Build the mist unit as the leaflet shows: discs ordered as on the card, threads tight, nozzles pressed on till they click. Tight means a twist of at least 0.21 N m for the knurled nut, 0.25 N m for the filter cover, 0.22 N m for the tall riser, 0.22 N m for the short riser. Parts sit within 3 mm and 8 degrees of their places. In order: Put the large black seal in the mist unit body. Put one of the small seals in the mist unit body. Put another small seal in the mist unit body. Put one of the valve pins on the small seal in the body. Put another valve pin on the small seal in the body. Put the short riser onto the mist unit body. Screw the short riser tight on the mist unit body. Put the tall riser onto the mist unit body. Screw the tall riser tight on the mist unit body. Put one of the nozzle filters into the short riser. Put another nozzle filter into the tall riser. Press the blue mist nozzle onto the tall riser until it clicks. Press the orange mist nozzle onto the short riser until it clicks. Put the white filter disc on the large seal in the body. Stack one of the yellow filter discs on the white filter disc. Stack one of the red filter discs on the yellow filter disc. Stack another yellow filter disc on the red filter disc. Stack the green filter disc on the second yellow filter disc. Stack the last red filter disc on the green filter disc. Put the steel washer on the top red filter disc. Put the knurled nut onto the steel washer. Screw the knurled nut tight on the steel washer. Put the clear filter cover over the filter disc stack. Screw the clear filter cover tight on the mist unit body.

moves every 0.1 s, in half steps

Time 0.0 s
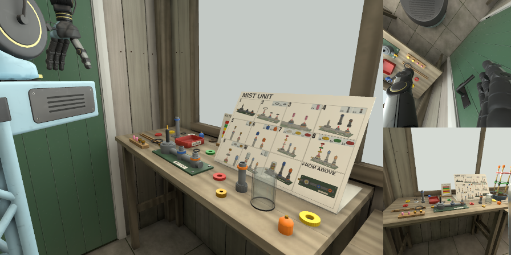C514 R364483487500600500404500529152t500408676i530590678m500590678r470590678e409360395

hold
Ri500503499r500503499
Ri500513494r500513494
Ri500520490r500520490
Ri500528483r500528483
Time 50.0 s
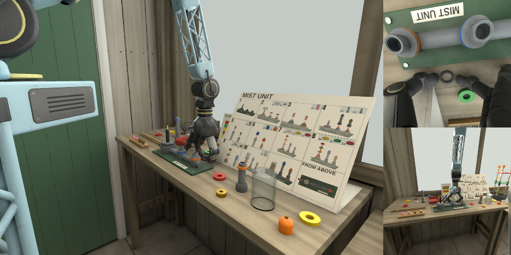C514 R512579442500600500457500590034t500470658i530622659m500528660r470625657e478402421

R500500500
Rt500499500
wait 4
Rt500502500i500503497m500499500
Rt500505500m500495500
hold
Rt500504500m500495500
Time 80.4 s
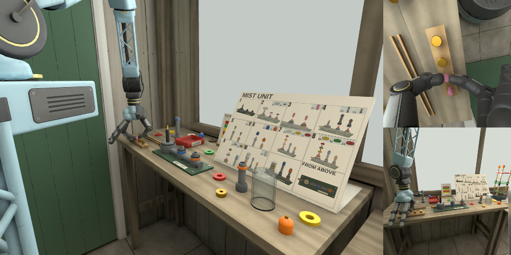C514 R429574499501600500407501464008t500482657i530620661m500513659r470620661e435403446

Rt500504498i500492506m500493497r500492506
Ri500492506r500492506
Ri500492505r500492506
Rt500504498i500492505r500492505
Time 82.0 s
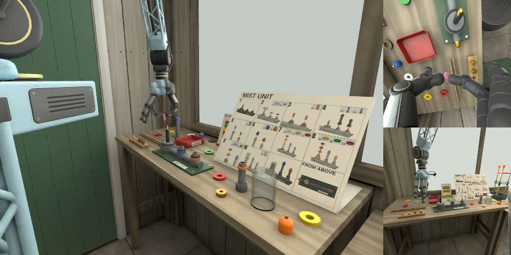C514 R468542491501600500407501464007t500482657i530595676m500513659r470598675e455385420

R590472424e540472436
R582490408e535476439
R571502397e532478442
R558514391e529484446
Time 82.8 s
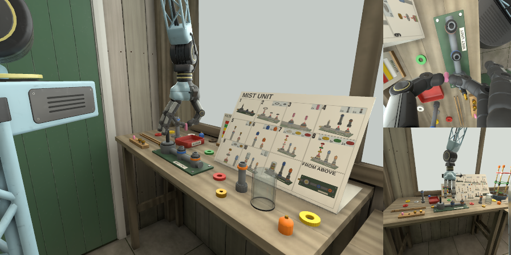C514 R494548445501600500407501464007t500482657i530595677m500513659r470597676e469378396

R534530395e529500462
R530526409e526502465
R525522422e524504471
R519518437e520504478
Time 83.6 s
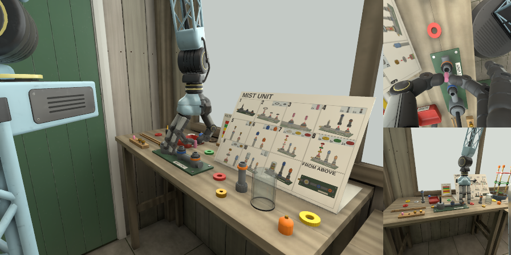C514 R502556421501600500407501464007t500482657i530595677m500513659r470597676e478380386

Re501502504
hold
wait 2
R500502500
R500506500501502502500
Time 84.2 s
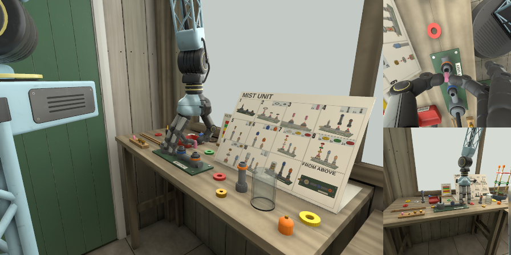C514 R502557421501600500406501465007t500482657i530595677m500513659r470597676e479380387

R501510498
R501510496
R500510500
R500510500
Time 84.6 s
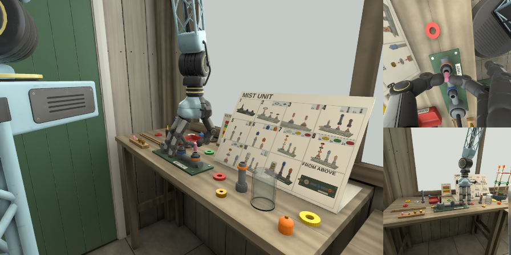C514 R502559420500600500406500465007t500482657i530595677m500513659r470597676e481382387

R501510498
R500510500
R500512500
R500512500
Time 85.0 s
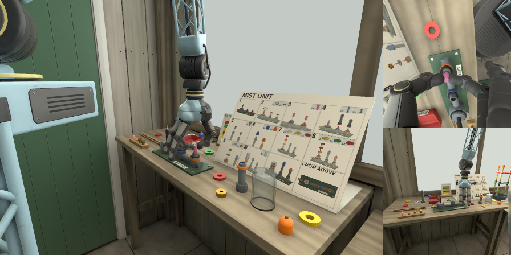C514 R502561420500600500406500465007t500482657i530595677m500513659r470597676e482383389

R500510500
R500508500
R500510500
R500510500
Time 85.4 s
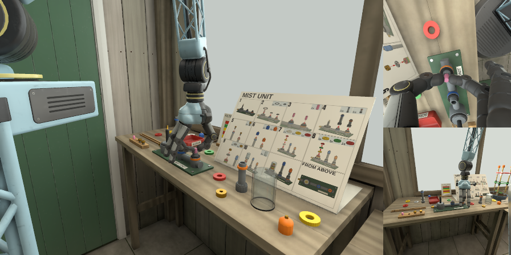C514 R502564420500600500406500465007t500482657i530595677m500513659r470597676e483385390

R498508499
hold
R500500500
hold
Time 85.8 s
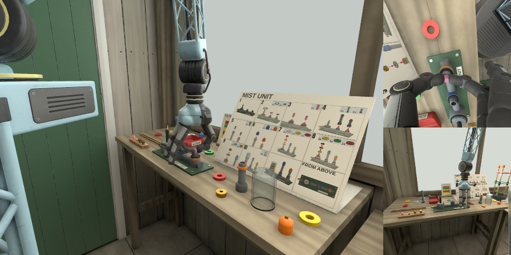C514 R502564420500600500406500465007t500482657i530595677m500513659r470597676e483386391

R500500500
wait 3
Rt500503499m500494497
Rt500501500m500498499
Rt500499500m500501500
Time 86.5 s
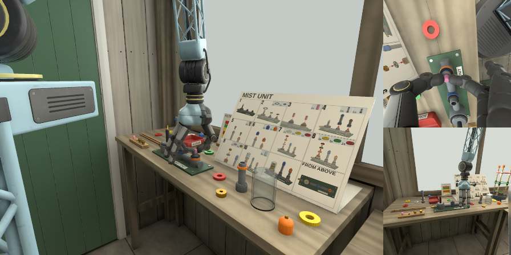C514 R502564420500600500406500465007t500482657i530595677m500513659r470597676e483385391

hold
Rt500499500
Rt500499500m500501500
Rt500497500m500503500
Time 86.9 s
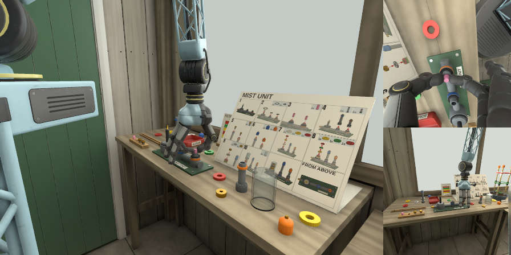C514 R502564420500600500406500465010t500481657i530595677m500514660r470597676e483385391

R500498500t500492501i500509496m500509500r500508496
R500492500t500490500i500517491m500512500r500516491
R500484500t500494500i500521487m500508500r500521487
R500476500t500498500i500517488r500517487
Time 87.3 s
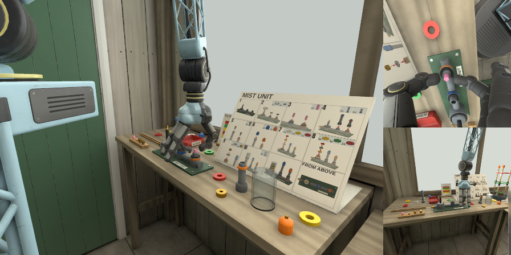C514 R502563420500600500406500465028t500473657i530610669m500525660r470611668e483384390

R497468503i500513489r500512490
R480460520i500509493m500499501r500508493
R463456540i500506495
R442452563
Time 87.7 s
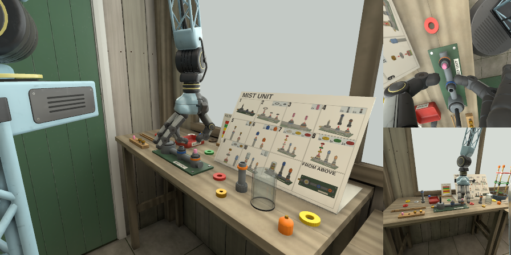C514 R498554425500600500406500465028t500473657i530624658m500525660r470623658e476379387

R428452578
R422454585500498500500r500501499
R421456587
R421458587499498502500
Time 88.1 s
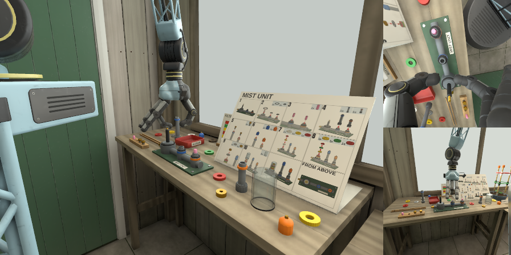C514 R482544442501600500406501465028t500473657i530624657m500524660r470624657e463373393

R421462587499498502500
R419472588
R418482590500498500500
R416494592e460512556
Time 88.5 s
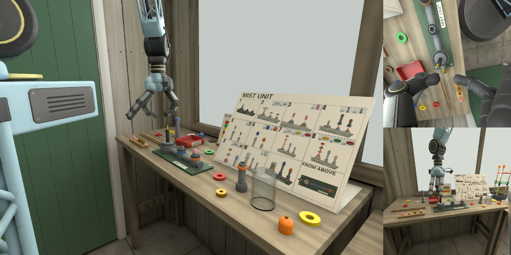C514 R464538462500600500407500464028t500473657i530624657m500524660r470625657e453372401

R416506592e462520565
R418524590502496501500e469530570
R421536587e474540576
R422548583e472548582
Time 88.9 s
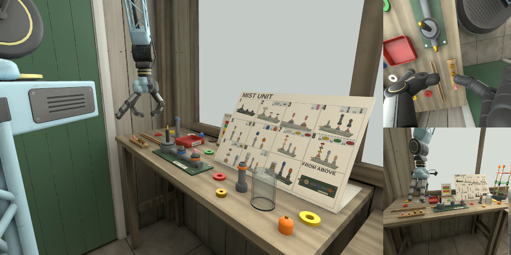C514 R446542481500600500407500462028t500473657i530624657m500524660r470625657e446378416

R425556580500498500500e470554583
R431560575e468558581
R438558569502498501500e469556572
R445552560e470550560
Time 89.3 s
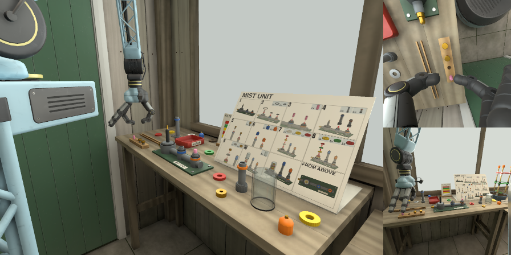C514 R431554498500600499408500461028t500473657i530624657m500524660r470625657e439391434

R451544551
R463538540
R474532528
R488526515
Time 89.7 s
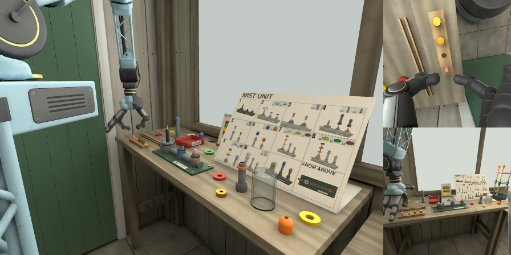C514 R422563507500600499408500461028t500473657i530624657m500524660r470625657e434399443

R497520505
R500510500
hold
hold
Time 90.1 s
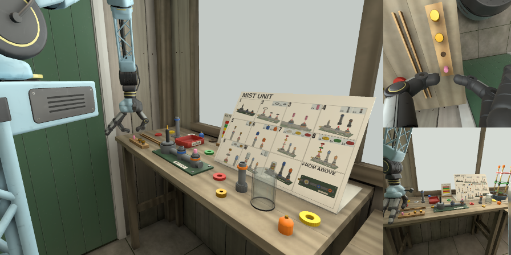C514 R422566508500600500408500461028t500473657i530624657m500524660r470625657e434401445

hold
hold
R503510497t500503500m500497499
R506522493t500502499i500499501m500496498r500499501
R503530495t500501501i500501499m500498500r500500501
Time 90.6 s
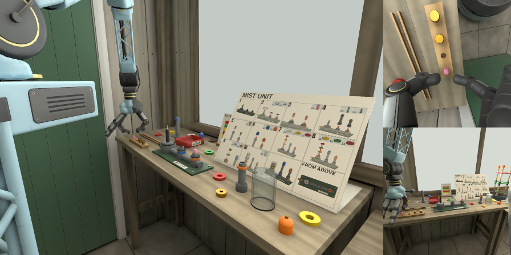C514 R422568507500600500408500461024t500474657i530624657m500522660r470625657e434403446

R501530496t500501500m500499500
R501526498t500504499i500497503m500494498r500496504
R502518501t500501500i500500499m500500501r500499500
Rt500501500i500499500m500498500r500501499
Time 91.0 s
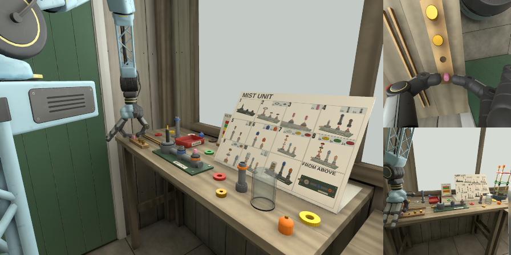C514 R423574507500600500408500461019t500476657i530623659m500519659r470622660e434406448

R500502500i500502498m500503501r500504496
Rr500503497
Rr500504496
Rt500502500m500498500r500503497
Rt500505500m500495500r500504496
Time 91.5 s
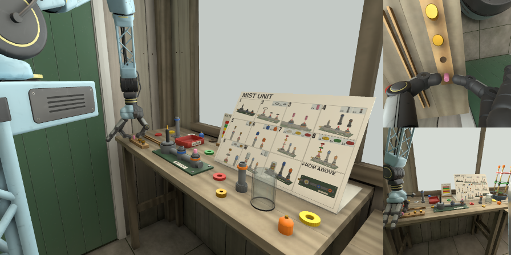C514 R423574507500600500408500461021t500477658i530625656m500521660r470621661e434406448

hold
Rt500504500m500495500
Rt500503500m500495500
Rt500503500m500495500
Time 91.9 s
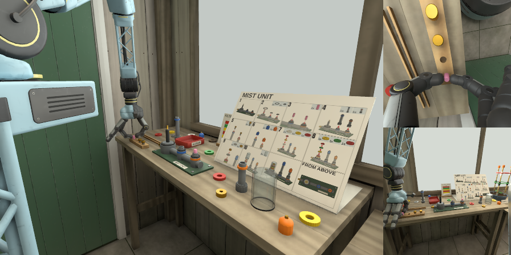C514 R423574507500600500408500461011t500481658i530625656m500515660r470620661e434406448

Rt500499500m500499500
Rt500500499i500498502m500498498r500504497
Rt500502498i500493506m500495497r500500499
Rt500504497i500493506m500493496r500495504
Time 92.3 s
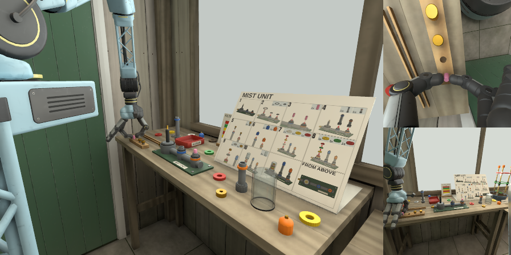C514 R423574507500600500408500461009t500481658i530623658m500514659r470621660e434406448

Rt500504498i500492506m500494497r500492506
Rt500505498i500492506m500494497r500492506
Ri500492506r500492506
Ri500492505r500492505
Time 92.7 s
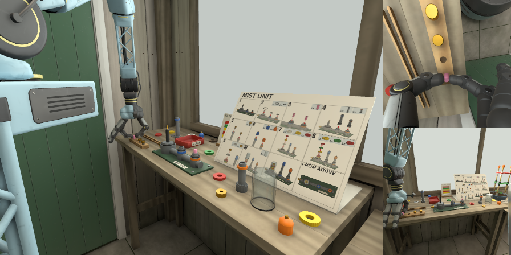C514 R423574507500600500408500461007t500482657i530613666m500513659r470612667e434406448

Ri500492505m500493497r500492505
R500498500i500492505r500493504
R500486500i500492505r500492504
R502470499i500492505
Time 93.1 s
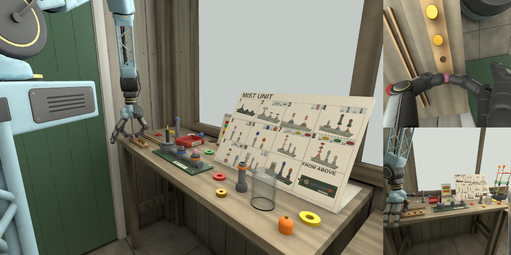C514 R423573507500600500408500461007t500482657i530604672m500513659r470603673e434406448

R519460491i500493503r500494503
R541454480i500496502r500494503
R565448465
R584444456i500497501
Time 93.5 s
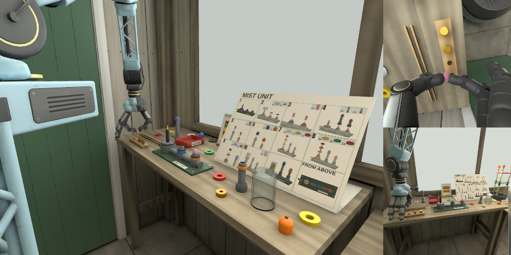C514 R431563503500600500408500461007t500482657i530597675m500513659r470596676e439398440

R596442451499502502500
R598444449e551454433
R597444445498502499500e545456431
R594448440498502499500e544460429
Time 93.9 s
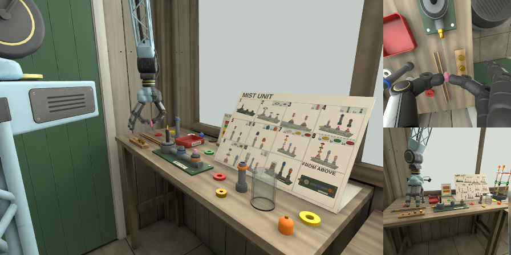C514 R451551491500600500408500462007t500482657i530594676m500513659r470595677e451387425

R594454434
R590460424
R581468414500502500500
R574478406
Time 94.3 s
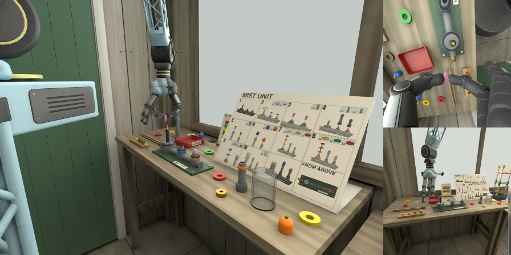C514 R471542475500600501407500463007t500482657i530594676m500513659r470595677e459379409

R565490395498502499500
R556500391498502499500
R545510394
R540518403500502500500
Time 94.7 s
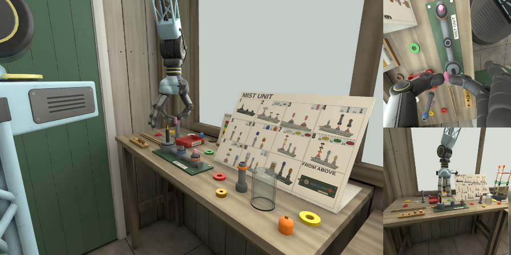C514 R483541452500600501407500464007t500482657i530594676m500513659r470595677e464374395

R531536421
R523550444
R512554470
R503548488
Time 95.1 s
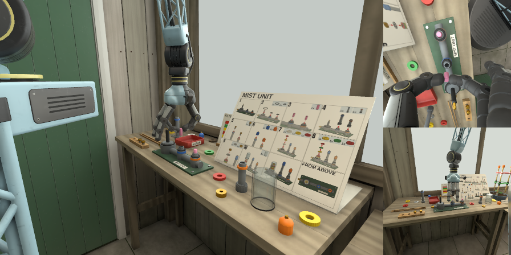C514 R489551439500600501407500464007t500482657i530594676m500513659r470595677e471378394

R499536498
R500524500
hold
R500502500
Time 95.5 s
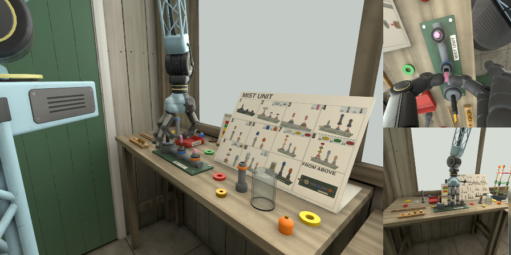C514 R489557439500600500407500464007t500482657i530594676m500513659r470595677e473381398

hold
hold
hold
R500502500
R500506500
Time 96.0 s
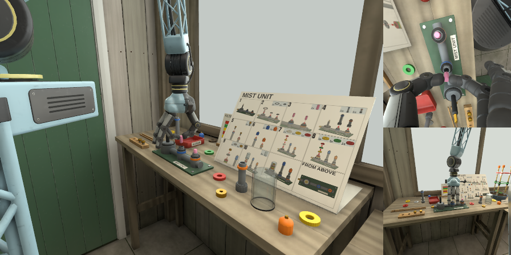C514 R489557439500600500407500464007t500482657i530594676m500513659r470595677e472381398

R500510500
R498510499
R498510499
R500510500
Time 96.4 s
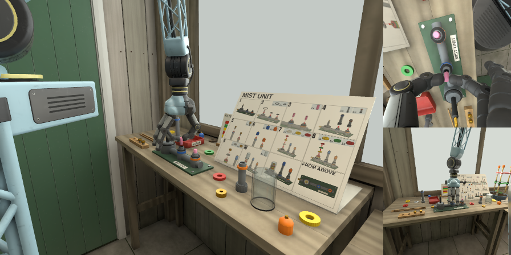C514 R488559439500600500407500464007t500482657i530594676m500513659r470595677e473383400

R500512500
R500510500
R500510500
R500510500
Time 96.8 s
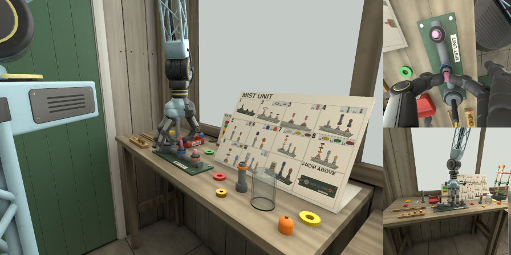C514 R488561439500600500407500464007t500482657i530594676m500513659r470595677e474384402

R500510500
R500510500
R500510500
R500510500
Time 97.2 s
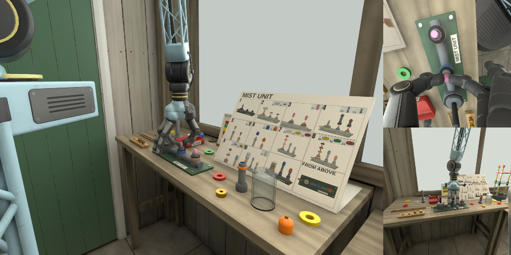C514 R489564439500600500407500464007t500482657i530594676m500513659r470595677e475386404

R500508500
hold
R500500500
hold
hold
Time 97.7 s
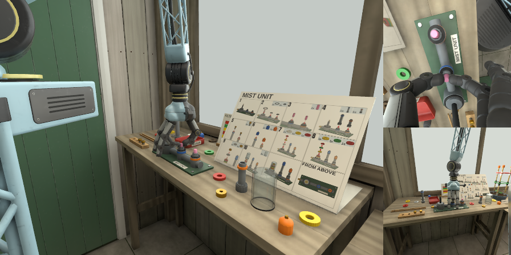C514 R489564439500600500407500464007t500482657i530594676m500513659r470595677e475386404

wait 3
Rt500502500m500496499
R500500500498502499500t500500499m500499500
Rt500499500m500501500
hold
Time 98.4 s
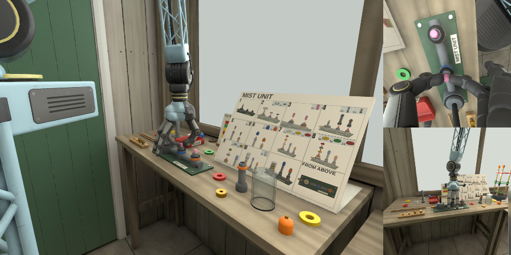C514 R488564439500600500406500465009t500481657i530594676m500514660r470595677e474386405

Rt500499500m500501500
Rt500499500m500501500
Rt500494500i500502499m500506500r500502499
R500498500t500489502i500515492m500512500r500516492
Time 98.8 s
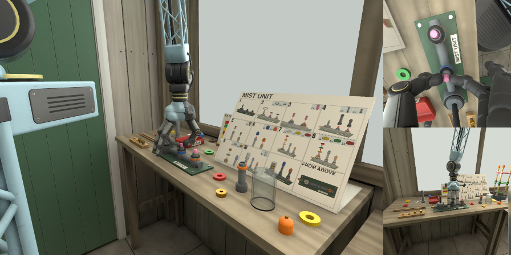C514 R489564439500600499406500465015t500478657i530595676m500517659r470596676e474386405

R500492500t500487500i500517491m500516500r500520488
R500484500t500490501i500517490r500520487
R498476499t500495500i500515490m500506501r500512491
R501470496i500513490r500510492
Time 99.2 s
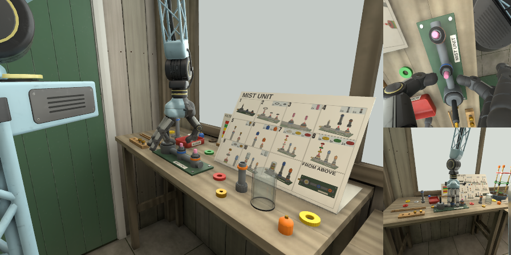C514 R488560439500600500406500465039t500468658i530617664m500531660r470616665e473384402

R518470478499504502500i500510492
R539472452499508502500i500506495r500505496
R558480428500514500500r500505496
R571486411500518500500r500505496
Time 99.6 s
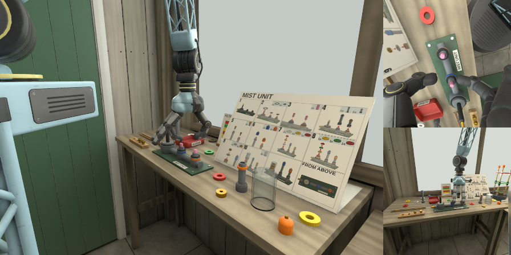C514 R498555427500600499404500472040t500467658i530625657m500531660r470622660e476380391

R575490404500520500500r500504496
R577490402500522500500
R577490404500522500500r500502498
R576490406500522500500
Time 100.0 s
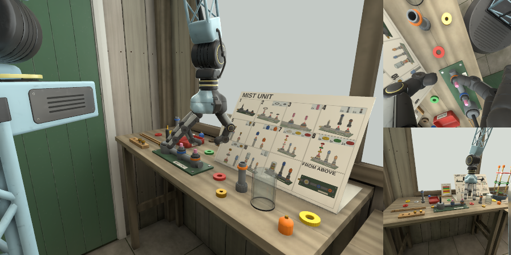C514 R515553406500600500401500488040t500467658i530625657m500531660r470625657e483379374

R574490408500520500500
R568490415500518500500e515500444
R559492427498516499500e510502455
R550494437498512499500e511504459
